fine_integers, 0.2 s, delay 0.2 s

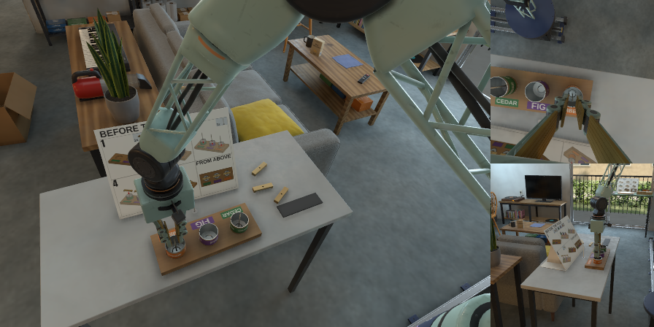R 610 527 96, 0 0 -100, -3 100 0, 20. Base. Camera 172 569 872, 59 -33 -73, -41 -91 8
60967,52721,9584,403,-31400,-8,2004,0,0,0

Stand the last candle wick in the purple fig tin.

61137,52602,11450,400,-31398,-6,2000,-3,7,2
